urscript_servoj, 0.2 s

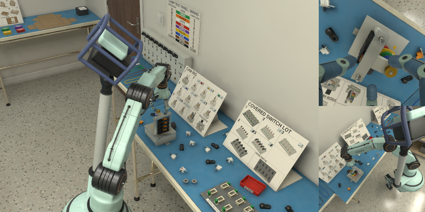R joints -67 33 66 -10 77 -46, 239 537 210, -1 0 -100, -41 91 0, 56, tips 0 -36 146, 31 18 146, -31 18 147. Torso joints 189. Base. Camera 88 -1042 1284, 7 83 -55, 100 -9 -1
servoj([-1.1630, 0.5810, 1.1486, -0.1689, 1.3447, -0.7976])
rq_move(155)
set_thumb([0.000, -0.036, 0.146])
set_index([0.031, 0.018, 0.146])
set_middle([-0.031, 0.018, 0.147])
set_torso([0.189])
set_base([0.000, 0.000, 0.0000])

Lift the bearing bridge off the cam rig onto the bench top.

servoj([-1.1610, 0.5833, 1.1608, -0.1688, 1.3291, -0.7976])
set_index([0.032, 0.018, 0.146])
set_middle([-0.031, 0.018, 0.146])
